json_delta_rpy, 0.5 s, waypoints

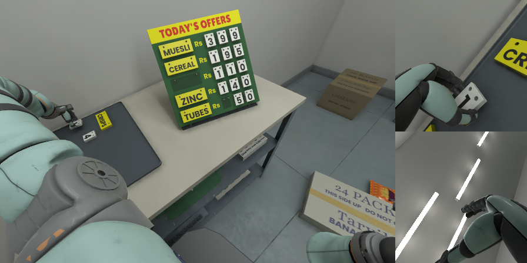R 289 -112 316, 15 44 89, 5 -90 44, 81, tips 13 -10 103, 18 89 104, 3 90 105. L 140 826 37, -1 -1 -100, -37 -93 2, 33, tips 13 -16 104, 18 -62 105, 4 -62 105. Base. Head 39 42. Camera 139 55 482, 46 47 -75, 62 -78 -10

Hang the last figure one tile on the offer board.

{"right": {"position": {"x": 0.3, "y": 0.2, "z": -0.1}, "rotation": {"roll": 0.0, "pitch": 0.1, "yaw": 0.0}, "thumb": {"thumb_x": -0.1, "thumb_y": 0.1, "thumb_z": 0.0}, "index": {"index_x": 0.0, "index_y": -0.1, "index_z": 0.0}, "middle": {"middle_x": 0.0, "middle_y": -0.1, "middle_z": 0.0}}, "left": {"position": {"x": 40.6, "y": -43.0, "z": 25.6}, "rotation": {"roll": -8.8, "pitch": 2.1, "yaw": -25.8}, "grip": 0.23, "thumb": {"thumb_x": 1.5, "thumb_y": -19.0, "thumb_z": -4.8}, "index": {"index_x": -0.8, "index_y": 13.0, "index_z": -3.0}, "middle": {"middle_x": 0.0, "middle_y": 8.0, "middle_z": -1.9}}}
